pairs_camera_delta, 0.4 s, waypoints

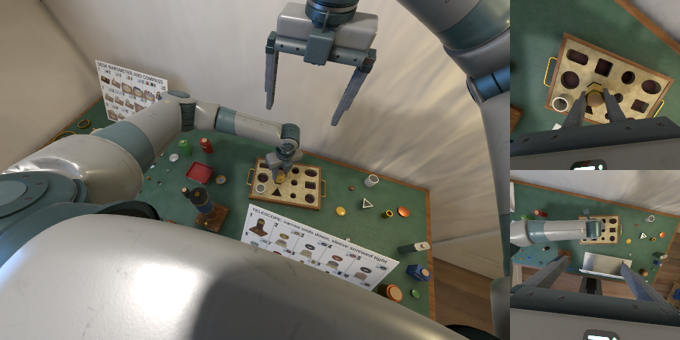R 99 -126 399, 0 50 87, 94 29 -17, 128. L 108 25 833, 0 50 87, 94 -29 16, 39. Base. Camera 812, 0 -49 -87

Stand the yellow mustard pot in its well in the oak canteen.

R: position x=+0 y=+0 z=+0 | L: position x=+0 y=+6 z=+9 grip=-10 | base forward=+0 left=+0 turn_left=+0.0
